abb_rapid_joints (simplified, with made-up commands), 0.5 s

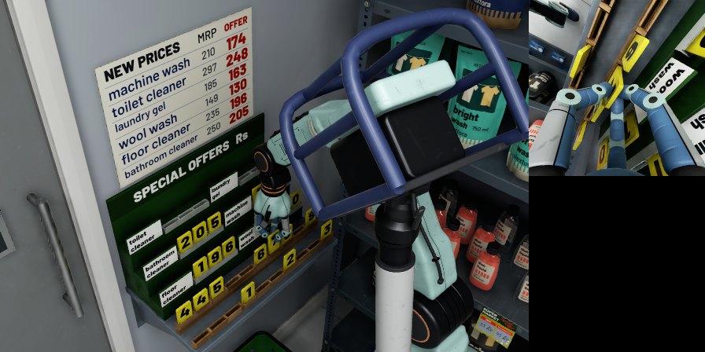R joints 7 16 112 2 44 -7, 425 -49 947, 0 1 -100, 100 -1 0, 6, tips 0 -15 147, 6 4 147, -9 5 146. Torso joints 257. Base. Camera -254 697 1954, 54 -56 -63, -73 -69 0
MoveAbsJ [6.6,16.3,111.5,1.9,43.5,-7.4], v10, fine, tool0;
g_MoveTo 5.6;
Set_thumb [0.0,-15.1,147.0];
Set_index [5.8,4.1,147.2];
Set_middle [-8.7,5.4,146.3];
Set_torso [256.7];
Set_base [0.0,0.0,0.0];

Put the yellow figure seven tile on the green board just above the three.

MoveAbsJ [10.9,13.4,97.9,2.2,60.3,-11.4], v300, fine, tool0;
g_MoveTo 0.0;
Set_thumb [0.0,0.9,139.0];
Set_index [-9.4,-6.7,134.5];
Set_middle [8.2,-4.6,135.3];
Set_base [-0.1,0.1,0.0];
